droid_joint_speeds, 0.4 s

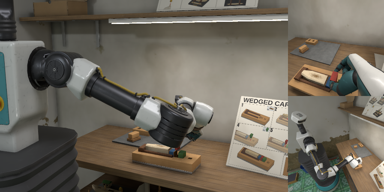R joints -5 65 101 87 -41 23, 466 -406 916, 10 61 -79, 98 -18 -1, 12, tips 16 27 124, 15 65 125, 6 45 62, -10 43 56, -22 42 51. Torso joints 363. Base. Camera -807 -702 1374, 92 32 -21, 32 -95 -2

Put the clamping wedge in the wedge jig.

[0.04, -0.06, -0.04, 0.00, -0.05, -0.08, 1.00, 0.000, 0.000, 0.000, 0.000, 0.000, 0.000, 0.000, 0.000, 0.000, 0.000, 0.000, 0.000, 0.000, 0.000, 0.000, 0.000, 0.000, 0.000, 0.000]
